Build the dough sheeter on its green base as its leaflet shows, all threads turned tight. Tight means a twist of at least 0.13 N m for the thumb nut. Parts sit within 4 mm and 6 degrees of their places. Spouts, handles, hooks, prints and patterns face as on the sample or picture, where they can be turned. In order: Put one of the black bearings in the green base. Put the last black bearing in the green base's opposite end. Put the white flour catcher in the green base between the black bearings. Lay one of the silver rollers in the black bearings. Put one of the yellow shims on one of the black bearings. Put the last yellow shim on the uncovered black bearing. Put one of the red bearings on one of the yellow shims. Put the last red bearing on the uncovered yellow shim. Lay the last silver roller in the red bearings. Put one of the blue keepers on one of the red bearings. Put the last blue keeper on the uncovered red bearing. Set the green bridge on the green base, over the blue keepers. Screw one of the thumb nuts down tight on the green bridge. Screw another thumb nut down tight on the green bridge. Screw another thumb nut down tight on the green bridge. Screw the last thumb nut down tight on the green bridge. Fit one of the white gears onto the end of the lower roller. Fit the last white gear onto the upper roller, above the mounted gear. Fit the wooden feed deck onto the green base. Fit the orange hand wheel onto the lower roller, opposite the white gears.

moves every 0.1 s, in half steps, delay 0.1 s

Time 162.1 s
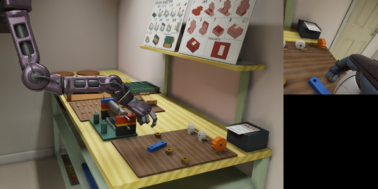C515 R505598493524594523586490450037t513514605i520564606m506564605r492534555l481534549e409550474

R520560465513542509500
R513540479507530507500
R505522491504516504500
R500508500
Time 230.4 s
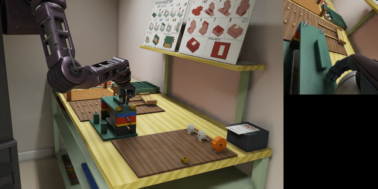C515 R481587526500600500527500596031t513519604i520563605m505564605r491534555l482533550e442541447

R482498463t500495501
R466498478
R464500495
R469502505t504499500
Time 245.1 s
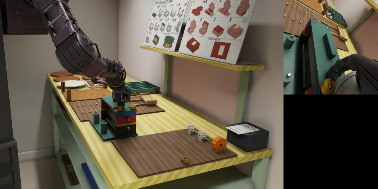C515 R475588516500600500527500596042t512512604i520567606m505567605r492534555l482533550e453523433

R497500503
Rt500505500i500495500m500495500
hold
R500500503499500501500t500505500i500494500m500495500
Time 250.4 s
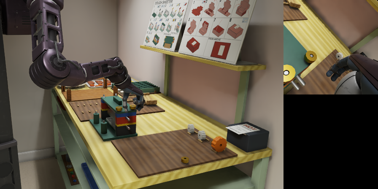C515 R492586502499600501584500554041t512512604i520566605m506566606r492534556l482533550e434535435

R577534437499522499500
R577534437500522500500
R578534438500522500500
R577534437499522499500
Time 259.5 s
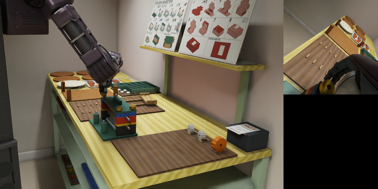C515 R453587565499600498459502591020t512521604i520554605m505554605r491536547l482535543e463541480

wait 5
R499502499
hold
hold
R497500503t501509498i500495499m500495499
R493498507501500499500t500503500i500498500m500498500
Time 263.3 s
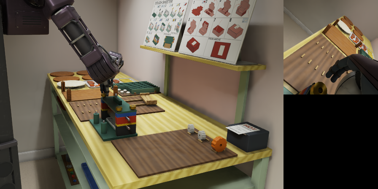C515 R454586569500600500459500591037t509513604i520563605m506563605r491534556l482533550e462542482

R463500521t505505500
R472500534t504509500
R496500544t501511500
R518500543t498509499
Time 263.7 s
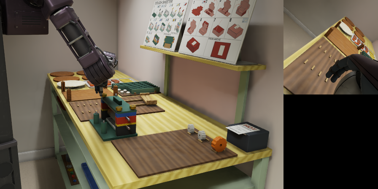C515 R447587571500600500459500591041t516510605i520563605m506563605r491534556l482533550e459544485

R537500525t496506499
R543500500t497500500
R530500475t498497500
R512498462
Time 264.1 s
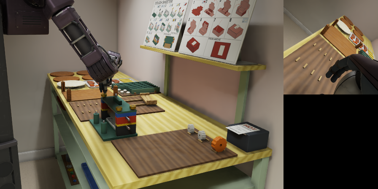C515 R453587576500600500459500591032t514519604i520563605m506563605r491534556l482533550e461542489

R489498464
R473500473t500498500
R462500488t503498501
R459500501t505501501
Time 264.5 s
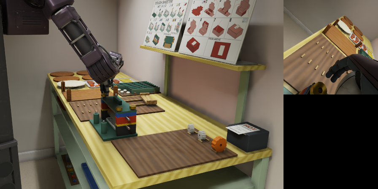C515 R454587569500600500459500591037t509513604i520563605m506563605r491534556l482533550e462542482

R463500521
R472500534t505509500
R496500544t501511499
R518500543t498511499
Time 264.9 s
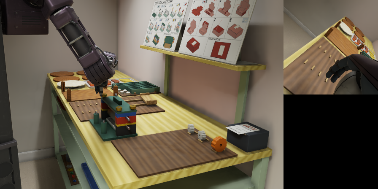C515 R447587571500600500459500591042t516509605i520563605m506563605r491534556l482533550e459544485

R537500525t496507499
R543500500t497500500
R530500475t498497500
R512498462
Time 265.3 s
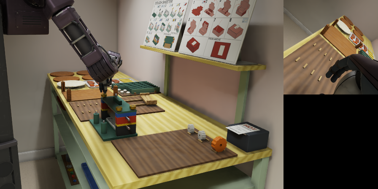C515 R453587576500600500459500591031t514519604i520563605m506563605r491534556l482533550e462542489

R495500466t499497500
R486502477
R486506477t502498501
R490510472t503499501
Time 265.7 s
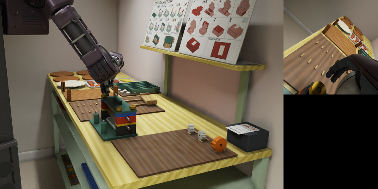C515 R454587569500600500459500591036t510515604i520563605m506563605r491534556l482533550e463541483

R494508479t504500500
Rt501501500
hold
hold
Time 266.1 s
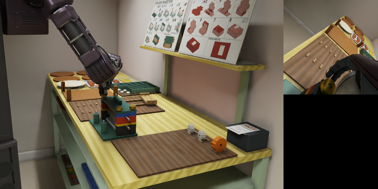C515 R453588565500600500459500591036t513514605i520563605m506563605r491534556l482533550e462542479

hold
hold
R499500501
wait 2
R496496507
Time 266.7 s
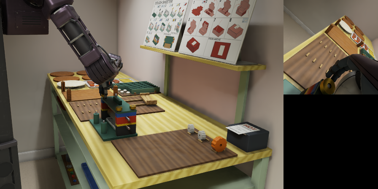C515 R453588565500600500459500591036t513515605i520563605m506563605r491534556l482533550e462542479

R492492512
R491492513
R489492512
R481494513
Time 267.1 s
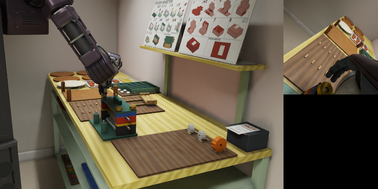C515 R453587567500600500459500591037t513514605i520563605m506563605r491534556l482533550e462542481

R470496513
R466498523t501507499
R474498536t501510499
R496498544t498512499
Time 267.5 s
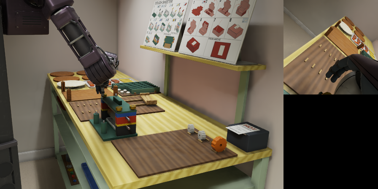C515 R448587569500600500459500591043t515507605i520563605m506563605r491534556l482533550e460543483

R520500541t496509499
R538500523t496504499
R544500499t499498500
R531500474t500496501
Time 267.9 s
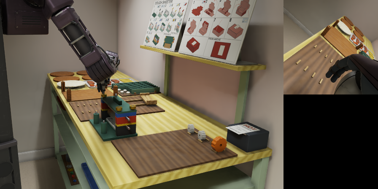C515 R451587577500600500459500591032t512519604i520563605m506563605r491534556l482533550e461543490

R510500461
R489500464
R473500473
R467500487
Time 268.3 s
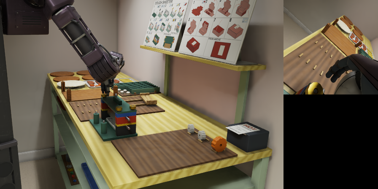C515 R455587570500600500459500591035t510515604i520563605m506563605r491534556l482533550e463541484

R466500494t506502500
R467500492t507506500
R477500487t507509499
R508506488t504508499
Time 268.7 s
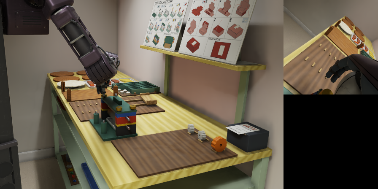C515 R449587567500600500459500591041t512510605i520563605m506563605r491534556l482533550e461543481

R536510492t500502500
R532508497t498499500
R513502501
hold
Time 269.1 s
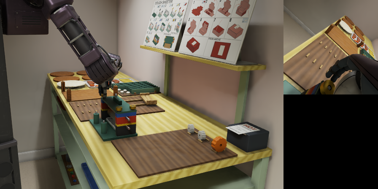C515 R453588565500600500459500591034t514516604i520563605m506563605r491534556l482533550e462541479

Rt499499500
hold
hold
R496498504
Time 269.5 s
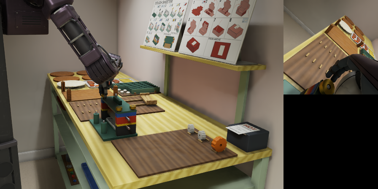C515 R453588565500600500459500591035t513515604i520563605m506563605r491534556l482533550e462541479

R494494510
R491492513
R491494513
R481496513
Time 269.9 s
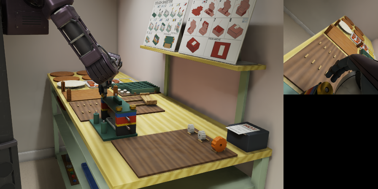C515 R452587567500600500459500591037t513514604i520563605m506563605r491534556l482533550e462542481

R470496513t500504500e482512511
R467498522t501507500
R472498529t501510500
R478498528t499512500
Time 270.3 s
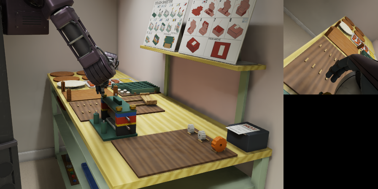C515 R448587569500600500459500591043t514507605i520563605m506563605r491534556l482533550e459544483

R484500515t497511499
R496500478t498502499
R510500450t499498500
R534506458t500496500
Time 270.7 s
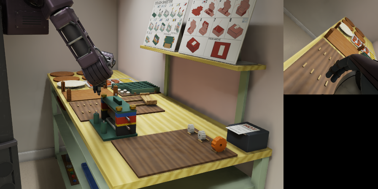C515 R445587571500600500459500591032t513519604i520563605m506563605r491534556l482533550e458544484

R550510483
R537508501
hold
hold
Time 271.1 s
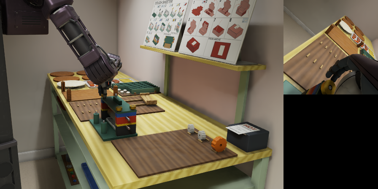C515 R453588565500600500459500591035t513515604i520563605m506563605r491534556l482533550e462542479

R497498500
hold
hold
Rt500505500i500495500m500496500
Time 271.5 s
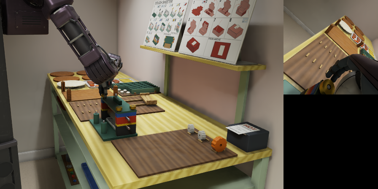C515 R453588565500600500459500591035t513515604i520563605m506563605r491534556l482533550e462542479

R499502501
Ri500495500m500496500
R499500499500502500500t500504500i500495500m500496500
R499498499500514500500i500495500m500496500
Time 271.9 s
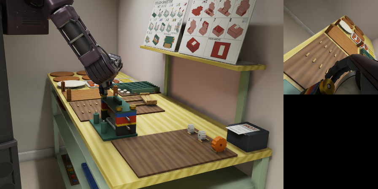C515 R453589565500600500459500591027t513519604i520559605m506559605r491534556l482533550e462542479

R499498501500530500500t500503500i500497500m500496500
R499500501501538499500t500499500i499498499m499500500
R497500500501538499500t501509498i499494499m499497499r500500499l500500499
R497500500500540500500t503518495i498491497m500493497r500500497l500500498
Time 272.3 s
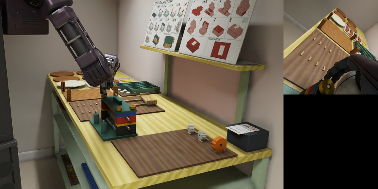C515 R453588565500600500476500597023t512520604i520556606m505556605r491534556l482533550e458544477

R497500500500540500500t503515496i499492498m500494498l501500498
R499500501500538500500t504516495i499492497m500493497l501500498
R499500501500536500500t505518494i499490497m499492497r500500498l501500498
R499500501499532499500t505521493i498489496m499491496r500500498
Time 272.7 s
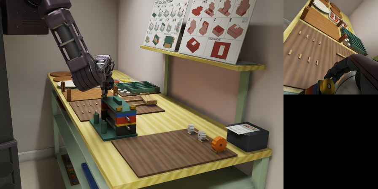C515 R453588565500600500504500600020t511523604i520555605m505556605r491534553l482533548e450548475

R499498501499528499500t506523492i498488497m500489496r500500498l500500498
R497498503500524500500t507524491i497487496r500500498l500500498
R499500501500522500500r500500498
R499500501500520500500t509524491m499489495r500501498l500501498
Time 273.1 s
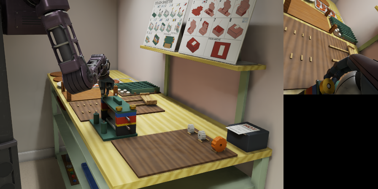C515 R453588565500600500525500597019t509523604i521554605m505555605r492533551l482533546e443551476

R497500500499518499500
R499500501499514499500
R497498503500510500500t510524491r500501499l500501499
R499498501500506500500
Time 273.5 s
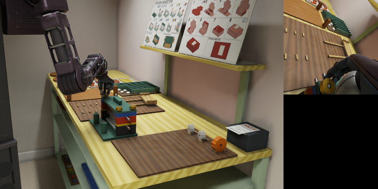C515 R453589565500600500537500593019t509523604i521555605m505555604r492534549l482534544e438553477

hold
hold
R497500503501508499500t510524490m500490496r500501499
R497498503501516499500
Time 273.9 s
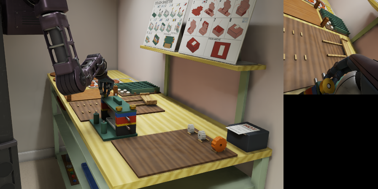C515 R453588565500600500539500592019t510523604i521555605m505555604r492535548l482535543e437553477

R497498503500518500500
R497500503499516499500
hold
R500500503500504500500
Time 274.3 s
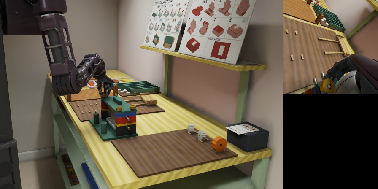C515 R453588565500600500549500587019t512523604i521554605m505555605r492536547l482535543e433554479

hold
hold
R500498503500508500500
R500498503500516500500e493502507
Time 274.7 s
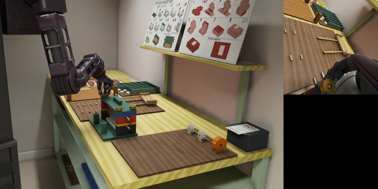C515 R453588565500600500550500587019t512523603i521554605m505555605r492536547l482535543e432554479

R500500503499518499500
R500500503499516499500e499500507
Rt509524491
hold
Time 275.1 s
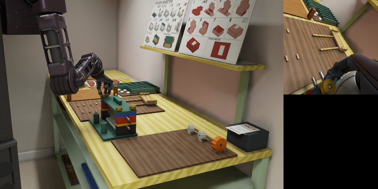C515 R453588565501600500559500581019t511523603i521554605m505556605r492536547l482535543e431554480

hold
R501498501500502500500t506513497i498494498m500494498
Rt499500500i500499500m500499500
Rt500498500i500502500m500502500
Rt501497500i500505500m500504500
Rt502491500i500512500m500511500r500500501l500500501
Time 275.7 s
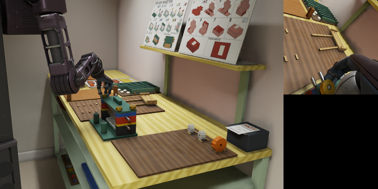C515 R453588565501600500560500580023t510520604i521555605m505557605r492536547l482535543e431554480

Rt502490500i499512500m500508500r500499504l500498504
Rt502493500i499507500r500499503l500499503
Rt501498500r500499505l501498504
Rr500499504l501499503
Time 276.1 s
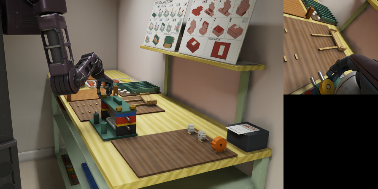C515 R453588565500600500560500580042t512511604i520567605m505566605r492535550l481534546e431554480

Rr500499504
R499494501
R499480501l500500501
R507464498m500501500l500500501
